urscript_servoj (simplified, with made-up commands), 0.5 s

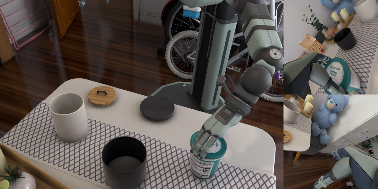R joints 128 -8 71 74 71 -6 -7, 541 73 268, 0 0 -100, 100 0 0, 81, tips 13 -10 103, 18 89 104, 3 90 105, -11 90 102. L joints 122 69 -25 36 -37 -34 -21, 421 741 119, 12 -5 -99, -94 -34 -10, 81, tips 13 17 100, 18 -88 105, 4 -89 105, -11 -85 102. Torso joints 661. Camera 754 1129 683, -28 -72 -64, -93 36 0
right: servoj([2.2409, -0.1348, 1.2335, 1.2997, 1.2470, -0.1128, -0.1214])
right: rq_move(0)
right: set_thumb([0.013, -0.010, 0.103])
right: set_index([0.018, 0.089, 0.104])
right: set_middle([0.003, 0.090, 0.105])
right: set_ring([-0.011, 0.090, 0.102])
left: servoj([2.1308, 1.1991, -0.4334, 0.6229, -0.6452, -0.5908, -0.3647])
left: rq_move(0)
left: set_thumb([0.013, 0.017, 0.100])
left: set_index([0.018, -0.088, 0.105])
left: set_middle([0.004, -0.089, 0.105])
left: set_ring([-0.011, -0.085, 0.102])
set_torso([0.661])

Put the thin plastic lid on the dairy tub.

right: servoj([2.2397, -0.1390, 1.2318, 1.2933, 1.2467, -0.1146, -0.1238])
left: servoj([2.0880, 1.2090, -0.3758, 0.6072, -0.6281, -0.5989, -0.3828])
left: rq_move(7)
left: set_thumb([0.012, 0.013, 0.101])
left: set_index([0.018, -0.083, 0.106])
left: set_middle([0.003, -0.090, 0.105])
left: set_ring([-0.010, -0.084, 0.102])
